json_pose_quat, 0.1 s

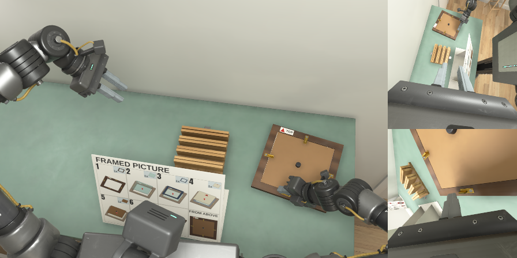R 394 -315 52, 29 57 -77, -34 -69 -64, 0. L 480 142 505, -6 -57 -82, -99 10 0, 26. Camera -20 -178 1295, 45 13 -88, 9 -99 -10
{"right": {"position": [0.394, -0.315, 0.052], "rotation": [0.331, -0.915, 0.215, -0.082], "gripper": 0.000}, "left": {"position": [0.480, 0.142, 0.505], "rotation": [0.223, 0.640, -0.707, 0.200], "gripper": 0.026}}

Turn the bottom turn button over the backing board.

{"right": {"position": [0.384, -0.317, 0.036], "rotation": [0.332, -0.915, 0.214, -0.079]}}
